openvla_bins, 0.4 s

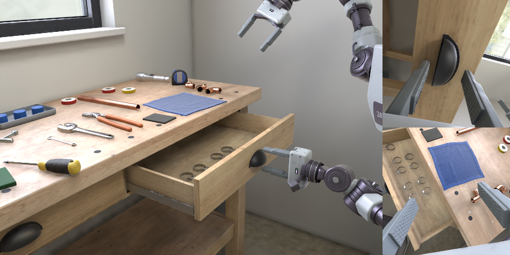R 213 -304 1251, -64 76 13, -57 -58 59, 104. L 227 98 1116, -81 -18 56, -2 -94 -34, 54. Camera 523, -3 -94 -34

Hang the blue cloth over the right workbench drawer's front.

123 132 130 125 127 128 238 133 129 125 128 128 128 143
